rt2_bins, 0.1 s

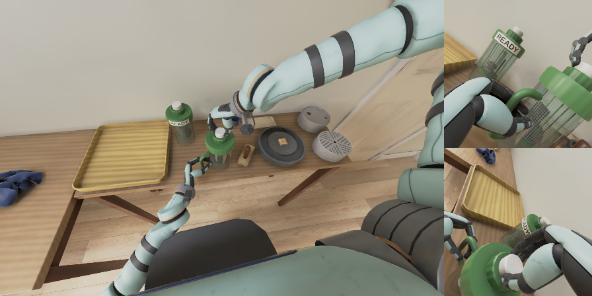R 419 -81 205, 0 0 -100, 63 77 0, 26, tips 12 19 104, 18 57 105, 3 58 105. L 385 -32 88, 38 -92 -9, -92 -38 0, 4, tips 12 -31 104, 18 -47 105, 3 -48 105. Base. Camera 117 -17 562, 55 -13 -82, -21 -98 2

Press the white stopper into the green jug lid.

0 128 128 127 128 128 128 221 128 128 128 128 128 128 128 128 128 128 128 128 128 128 128 243 128 128 128 128 128 128 128 128 128 128 128 128
